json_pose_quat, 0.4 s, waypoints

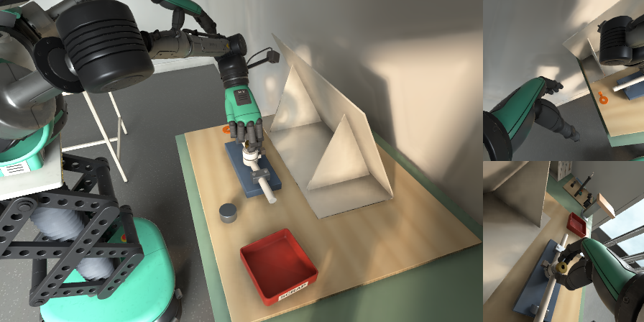R 523 -297 97, -1 0 -100, -19 -98 0, 22, tips 15 29 124, 24 65 125, 6 67 125, -10 40 66, -21 39 60. L 496 -41 261, 0 0 -100, -100 0 0, 96, tips 15 12 123, 21 -106 124, 4 -106 125, -13 -107 122, -28 -104 102. Camera 268 -786 533, 31 67 -67, 89 -46 -5
{"right": {"position": [0.523, -0.297, 0.097], "rotation": [0.001, 0.995, -0.097, -0.006], "gripper": 0.022, "thumb": [0.015, 0.029, 0.124], "index": [0.024, 0.065, 0.125], "middle": [0.006, 0.067, 0.125], "ring": [-0.010, 0.040, 0.066], "little": [-0.021, 0.039, 0.060]}, "left": {"position": [0.496, -0.041, 0.261], "rotation": [0.000, 0.708, -0.707, -0.001], "gripper": 0.096, "thumb": [0.015, 0.012, 0.123], "index": [0.021, -0.106, 0.124], "middle": [0.004, -0.106, 0.125], "ring": [-0.013, -0.107, 0.122], "little": [-0.028, -0.104, 0.102]}}

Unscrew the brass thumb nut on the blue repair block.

{"right": {"position": [0.524, -0.297, 0.097], "rotation": [-0.002, 1.000, 0.012, -0.003], "gripper": 0.005, "thumb": [0.016, 0.036, 0.123], "index": [0.023, 0.059, 0.124], "middle": [0.006, 0.062, 0.124], "ring": [-0.010, 0.040, 0.064], "little": [-0.021, 0.039, 0.058]}, "left": {"position": [0.495, -0.041, 0.261]}}
